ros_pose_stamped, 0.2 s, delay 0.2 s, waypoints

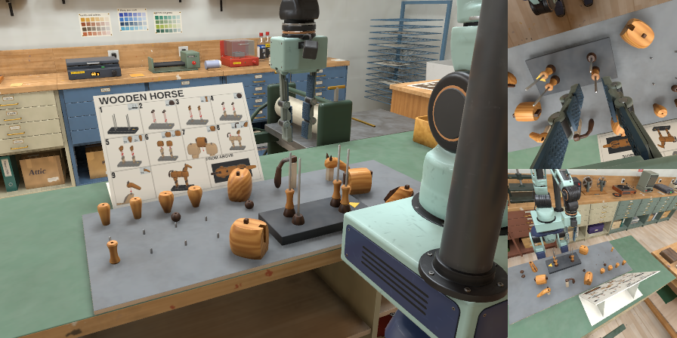R 381 82 241, 0 -1 -100, 0 100 -1, 33. Base. Camera -340 495 479, 85 -37 -37, -41 -91 -2
pose: {position: {x: 0.3813, y: 0.0818, z: 0.2406}, orientation: {x: -0.002, y: 1.000, z: -0.003, w: 0.001}}
gripper: {position: 0.0325}
base: {forward: 0.0000, left: 0.0000, turn_left: 0.000}

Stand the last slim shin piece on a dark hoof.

pose: {position: {x: 0.3904, y: 0.1762, z: 0.2106}, orientation: {x: 0.001, y: 1.000, z: -0.001, w: -0.003}}
base: {forward: -0.0006, left: 0.0002, turn_left: 0.000}
